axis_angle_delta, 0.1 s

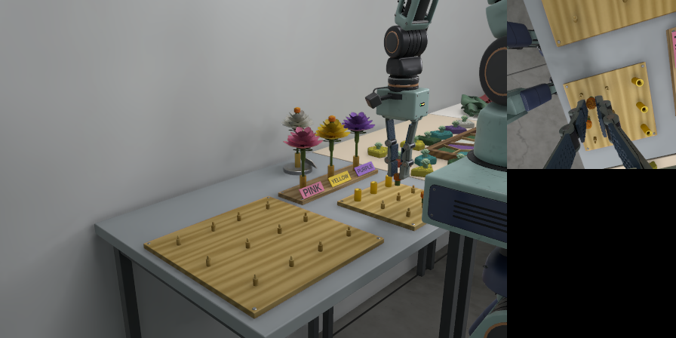R 316 -117 112, -1 -1 -100, 100 0 -1, 17. Base. Camera -254 817 475, 71 -62 -32, -67 -75 -4

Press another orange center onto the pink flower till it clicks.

position: 4.0 0.9 2.7; rotation: -0.13 0.52 0.84 0.1; gripper: 0.8
base: 0.0 0.0 0.0
